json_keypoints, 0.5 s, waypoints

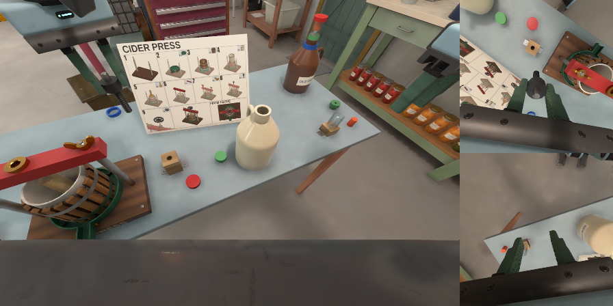R 452 -347 1050, 0 0 -100, -30 95 0, 46. L 483 229 1071, 0 1 -100, -63 78 1, 31. Base. Head 0 56. Camera 201 0 1250, 56 0 -83, 0 -100 0
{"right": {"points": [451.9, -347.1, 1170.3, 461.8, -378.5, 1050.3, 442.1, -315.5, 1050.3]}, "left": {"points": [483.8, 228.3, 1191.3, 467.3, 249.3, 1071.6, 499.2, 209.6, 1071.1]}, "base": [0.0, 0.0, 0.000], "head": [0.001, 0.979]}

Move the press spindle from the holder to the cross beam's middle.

{"right": {"points": [452.1, -347.2, 1170.1, 461.9, -378.5, 1050.0, 442.2, -315.5, 1050.1]}, "left": {"points": [487.0, 235.8, 1221.4, 479.3, 244.1, 1101.5, 494.3, 230.3, 1101.3]}, "base": [0.1, 0.2, 0.000], "head": [-0.001, 0.979]}
